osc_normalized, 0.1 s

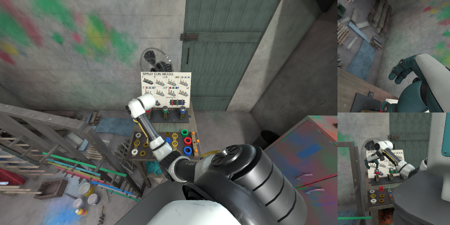R 591 -236 1001, 31 -32 -90, 81 58 7, 42, tips 15 19 124, 23 75 125, 6 75 125, -10 40 66, -21 39 59. Base. Head -40 45. Camera 56 -55 1538, 54 -45 -71, -64 -77 0

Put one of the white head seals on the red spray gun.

[-0.044, 0.066, -0.133, 0.090, 0.095, 0.025, 0.13, 0.000, 0.000, 0.000, 0.000, 0.000, 0.000, 0.000, 0.000, 0.000, 0.000, 0.000, 0.000, 0.000, 0.000, 0.000, 0.000, 0.000, 0.000, 0.000, 0.000]
